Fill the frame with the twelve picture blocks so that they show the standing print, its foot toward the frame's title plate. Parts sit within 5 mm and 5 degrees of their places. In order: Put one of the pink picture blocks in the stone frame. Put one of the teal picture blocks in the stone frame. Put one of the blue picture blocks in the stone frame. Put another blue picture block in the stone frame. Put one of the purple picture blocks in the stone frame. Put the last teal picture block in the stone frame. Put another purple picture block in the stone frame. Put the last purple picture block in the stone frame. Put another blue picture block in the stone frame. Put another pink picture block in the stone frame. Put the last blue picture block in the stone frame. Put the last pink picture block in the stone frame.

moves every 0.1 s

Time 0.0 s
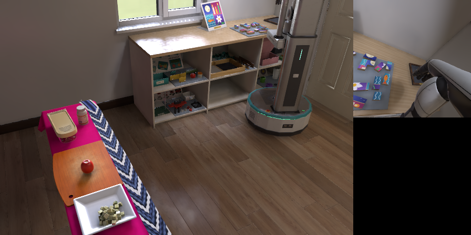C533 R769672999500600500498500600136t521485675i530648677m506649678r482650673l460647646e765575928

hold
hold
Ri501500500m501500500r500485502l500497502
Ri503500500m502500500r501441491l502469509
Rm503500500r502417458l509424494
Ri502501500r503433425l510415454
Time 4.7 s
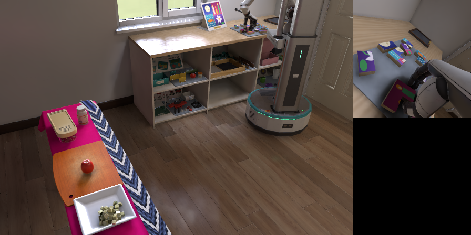C533 R694734999500600500581500559050t522531676i533602678m509602678r486557594l469556585e724596978

hold
R501498499
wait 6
Rt500504500i500496500m500495500
hold
Rt500504500i500496500m500495500
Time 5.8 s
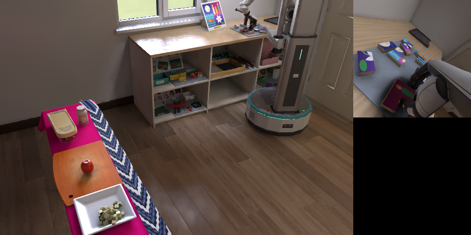C533 R694733999500600500581500559044t522534676i533599678m509598678r486557594l469556585e724596978

Rt500503500i500496500m500495500
Rt500503500i500496500m500495500
Rt500503500i500496500m500495500
Rt500498500i500496500m500501500
Ri500496500m500501500
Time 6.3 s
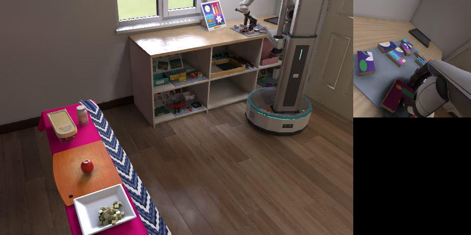C533 R694733999500600500581500559037t522536677i533594678m509594678r486557594l469556585e724596978

Rt500503500i500500499m500498499
Rt500508499i500500499m500495499r500500498l501500498
Rt500512498i500498499m500494498r500500496l501501496
Ri500496500r500500496
R501496499r500500496l501501496
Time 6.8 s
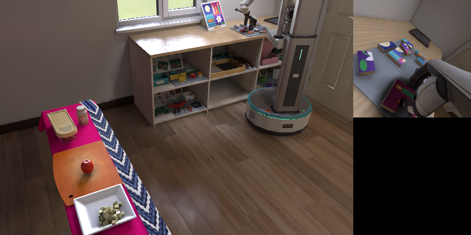C533 R694733999500600500581500559035t522537676i534593677m509593678r486557591l470556582e724596978

R501490499r500500496l501501497
R501483499r500501496l501501497
R501478500r500501496l500501497
R507480502
R517488506501502500500t501510498r500501496l500501497
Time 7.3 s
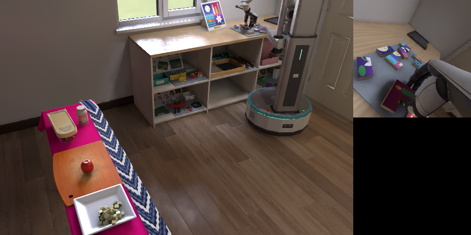C533 R694726999500600500581500559035t522537676i534593678m509593678r486558585l470558576e728592975

R529492511501503500500
R540491515500504500500i499496499r499501497l500501497
R548488518500506500500
R553487520500507500500r499502498
R555487522500506500500
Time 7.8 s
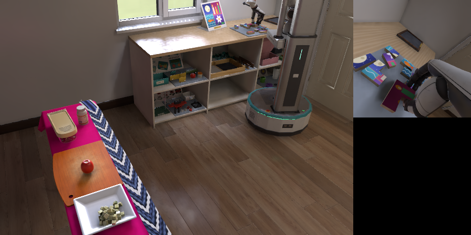C533 R717720999499600500586501551035t522537676i533593678m509593678r486559580l469559573e739588976

R557488521500506499500
R557489521501507499500
R556489522501507499500
R556489521501507499500
R556491521501507499500
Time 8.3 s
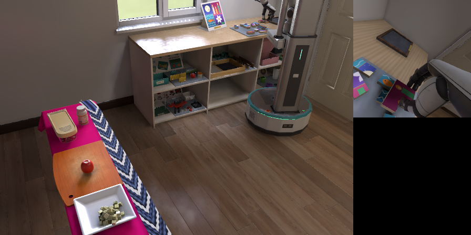C533 R748714999498600500592502540035t522537676i533593678m509593678r486560580l469559572e751585979

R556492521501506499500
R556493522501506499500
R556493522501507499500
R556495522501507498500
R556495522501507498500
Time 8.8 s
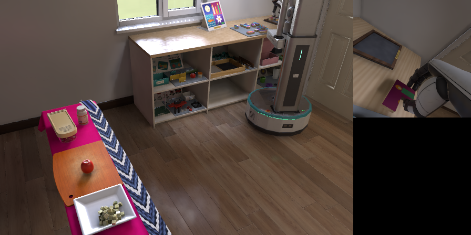C533 R776711999498600500595502530035t522537676i533593678m509593678r486560580l469559572e761588985

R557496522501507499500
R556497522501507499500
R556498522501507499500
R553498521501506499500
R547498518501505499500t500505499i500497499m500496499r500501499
